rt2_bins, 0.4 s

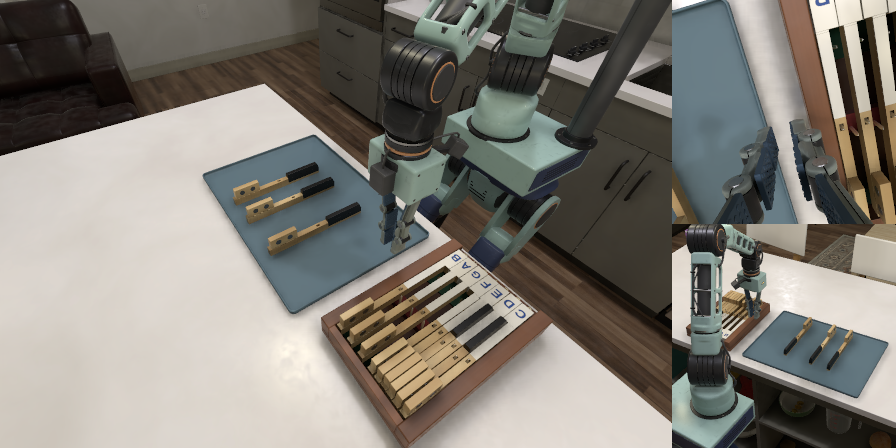R 481 165 112, 0 1 -100, -5 100 1, 15. Base. Camera 770 459 562, -35 -60 -72, -86 51 -1

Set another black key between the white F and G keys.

0 135 54 127 127 128 128 227 128 128 128
